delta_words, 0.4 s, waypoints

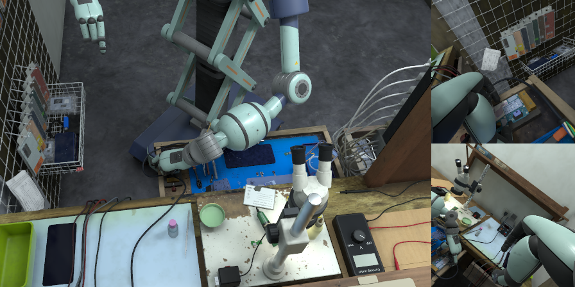R -252 729 791, 10 95 -29, 31 -31 -90, 21, tips 14 22 124, 15 73 125, 6 43 74, -10 40 66. L -74 1091 648, -2 98 20, 100 1 9, 31, tips 16 -15 108, 16 -78 108, 6 -44 73, -10 -40 64. Camera 1103, 5 83 56, 100 -6 0

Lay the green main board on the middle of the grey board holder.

R right 0 close 1t500500500i500500500m500500500r500500500 L up 3 open 1t499499500i500501500m500500501r500500501
